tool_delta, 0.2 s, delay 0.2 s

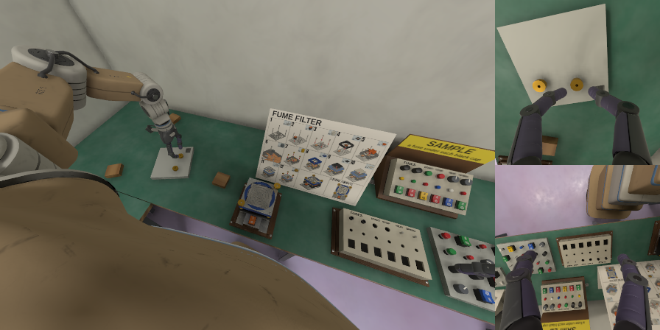R 441 333 -19, 0 100 0, -88 0 47, 126, tips 0 -74 146, 0 74 147. L -317 583 485, 0 100 0, 9 0 100, 33, tips 0 25 146, 0 -25 147. Base. Head 28 55. Camera 645, 0 82 57, 100 0 0

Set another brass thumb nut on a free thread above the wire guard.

R500500500i500500500 L501499517500500500499t500500500i500501500 B500500500
